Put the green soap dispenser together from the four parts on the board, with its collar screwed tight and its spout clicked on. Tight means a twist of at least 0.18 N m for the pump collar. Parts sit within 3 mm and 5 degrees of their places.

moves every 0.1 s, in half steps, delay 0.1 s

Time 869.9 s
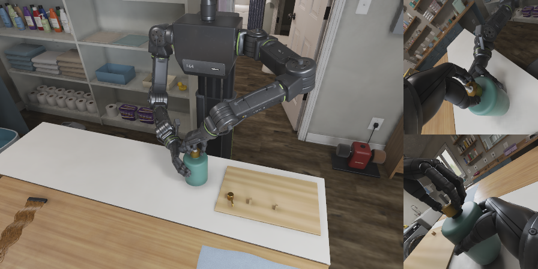C538 R490668424588524460459500409081t512491604i517591603m503588606r489589602l476582588e444668535 L492654423500600500596500471029t512481604i520440605m505439605r491465547l482465543e578594446

L499496503500498500500t500493499i500503500m500503500
L500496500500494500500t501500500i501500500m500500501r500501500
L500496500499472498500t500501500i500499500m500499500l500501500
Rt501534502i500485504m500488500 L500498500499436498500t500501500i500498500m500498500e517456507
L501498502499404498500t500502500i499498500m500498499
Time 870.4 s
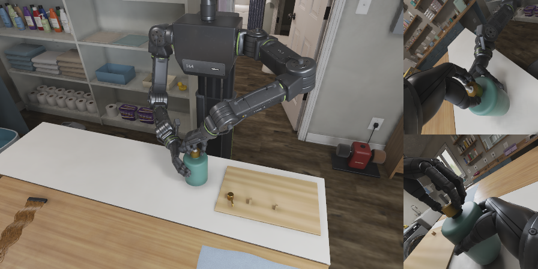C538 R490668424588524460459500409081t512491604i517590604m503588606r489589602l476582588e444668535 L492654423500600500597500475032t513482605i520439605m505438606r492465547l482465543e578593446

L502498504500390500500t500502500i500497500m500497500e512432510
L501498506501388502500t500503500i500496500e512470507
L499498507502384504500m500498500
L496496502499372503500t500502500i500499500r500500501
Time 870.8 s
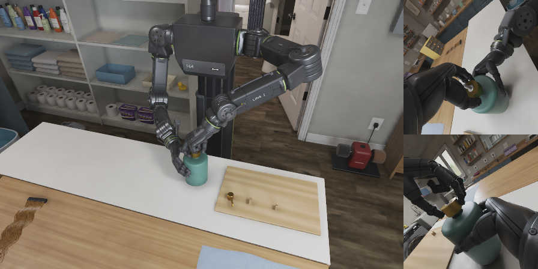C538 R491668424588524460459500409081t512492604i517591603m503588605r489589602l476582588e444668535 L492654423502600500596498527037t512484605i520435605m505435605r492465547l481465543e581584447

L495494498497358504500i500501500
L496494496495348503500t500501500e429510477
L496494497495344503500t500495500i500504500m500505500r500501508l501502507e386476476
L497494499494342501500i500505500e355440482
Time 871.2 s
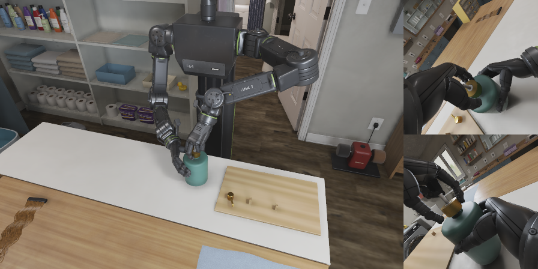C538 R491668424588524460459500409081t512492604i517591603m503588605r489589602l476582588e444668535 L492655423501600503555497583040t512486605i520434605m505434605r492465548l481466543e577587446

L499494498495362498500i500505500m500505500e352422495
L500494500494408496500i500501500m500501500e390434503
L503496501496472496500t501490498i499505499m500505498r500500499l500499500e445442510
L503496501496546497500t503479494i499510498m500509497r500500497l500500498e510456511
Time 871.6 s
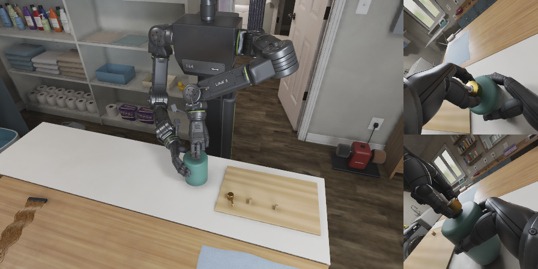C538 R490668424588524460459500409081t512492604i517591603m503588605r489589602l476582588e444668535 L491654423499600501485499599032t512482605i520438606m505438606r492466556l482468550e557578444

L503498501499600498500t503478493i499511497m500510496l501500498e572480509
L503498501500634500500i499511497m500510497r500500497l501500498e612508509
L504498503500648500500t501480495i499510498l501500498e624528512
L504498503500656500500t501482495i499509498m500509498r500500498l500500498e613532516
